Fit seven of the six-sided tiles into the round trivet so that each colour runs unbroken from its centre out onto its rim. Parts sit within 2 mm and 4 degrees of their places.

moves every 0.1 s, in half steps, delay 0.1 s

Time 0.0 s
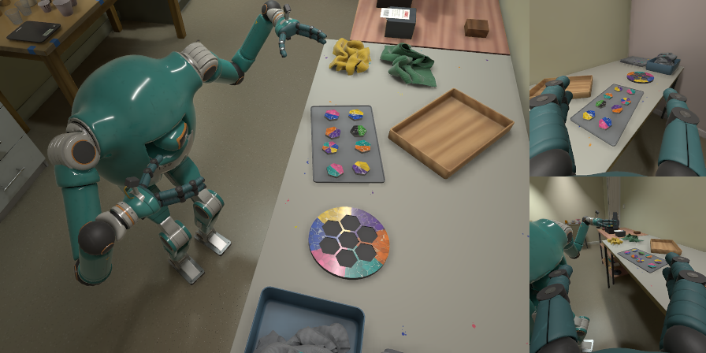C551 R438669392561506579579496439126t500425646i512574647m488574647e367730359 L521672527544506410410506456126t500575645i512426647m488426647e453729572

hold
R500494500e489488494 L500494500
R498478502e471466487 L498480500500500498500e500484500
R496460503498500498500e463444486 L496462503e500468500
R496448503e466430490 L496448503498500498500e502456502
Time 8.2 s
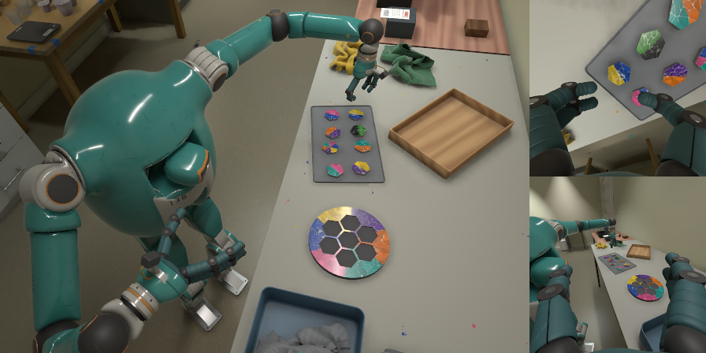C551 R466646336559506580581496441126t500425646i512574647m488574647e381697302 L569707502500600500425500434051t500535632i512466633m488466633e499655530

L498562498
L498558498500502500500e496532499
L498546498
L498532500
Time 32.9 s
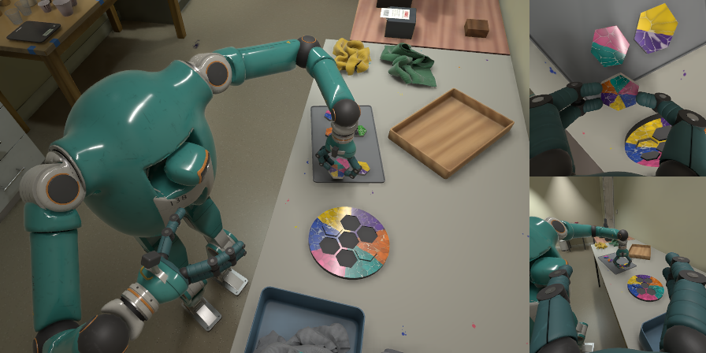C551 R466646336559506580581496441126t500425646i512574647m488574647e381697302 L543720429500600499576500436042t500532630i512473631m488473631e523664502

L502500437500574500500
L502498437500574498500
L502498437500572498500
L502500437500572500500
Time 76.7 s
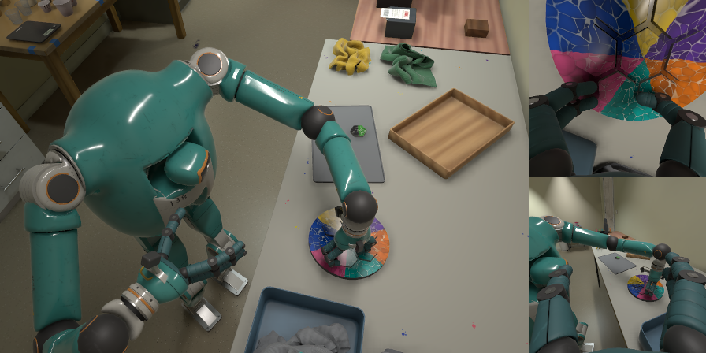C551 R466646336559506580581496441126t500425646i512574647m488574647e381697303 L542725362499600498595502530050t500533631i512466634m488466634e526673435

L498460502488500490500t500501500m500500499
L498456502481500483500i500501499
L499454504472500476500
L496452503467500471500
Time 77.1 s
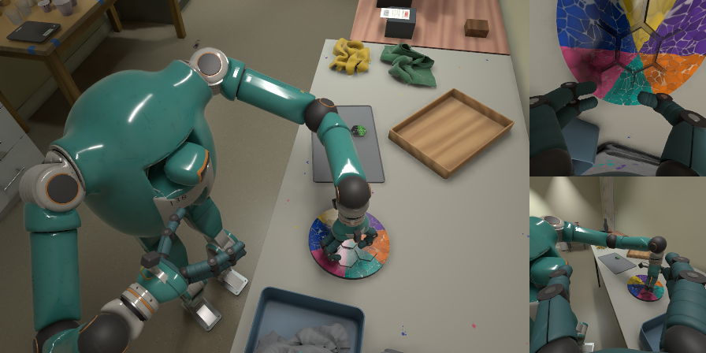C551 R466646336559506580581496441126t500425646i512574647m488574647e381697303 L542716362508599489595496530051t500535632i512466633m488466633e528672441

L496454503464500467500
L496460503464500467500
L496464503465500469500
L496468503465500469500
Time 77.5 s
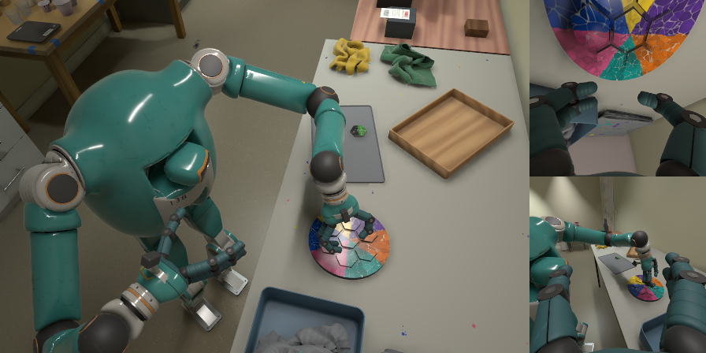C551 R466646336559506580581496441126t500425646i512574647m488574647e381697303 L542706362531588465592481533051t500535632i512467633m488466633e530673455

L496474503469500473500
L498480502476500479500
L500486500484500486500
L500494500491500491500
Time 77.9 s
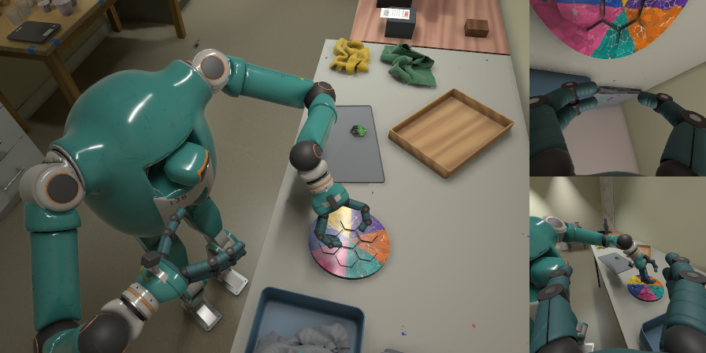C551 R466646336559506580581496441126t500425646i512574647m488574647e381697303 L542700362547570447587471539051t500535632i512467633m488466633e529677464

hold
hold
L500500500
hold
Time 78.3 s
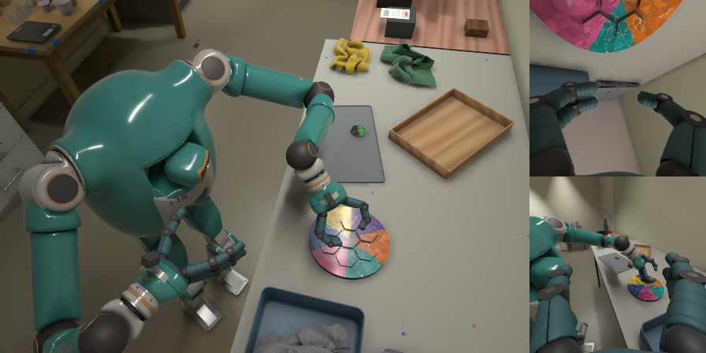C551 R466646336559506580581496441126t500425646i512574647m488574647e381697303 L542699362550566444586469540051t500535632i512467633m488466633e529678466

hold
hold
hold
hold
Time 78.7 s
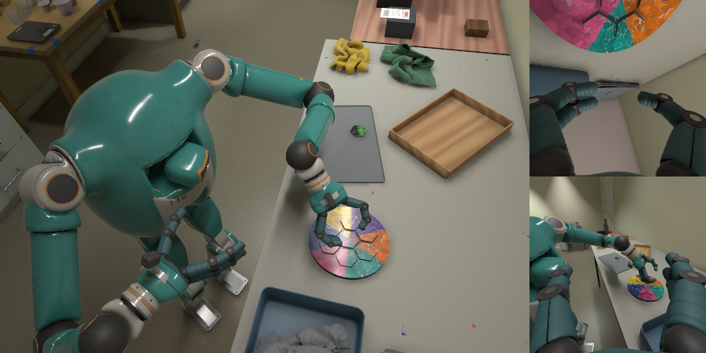C551 R466646336559506580581496441126t500425646i512574647m488574647e381697303 L542699362550566444586469540051t500535632i512467633m488466633e529678466

hold
hold
hold
hold
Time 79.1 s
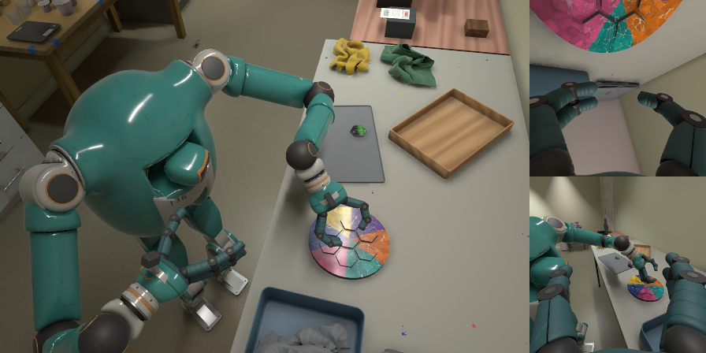C551 R466646336559506580581496441126t500425646i512574647m488574647e381697303 L542699362550566444586469540051t500535632i512467633m488466633e529678466

done
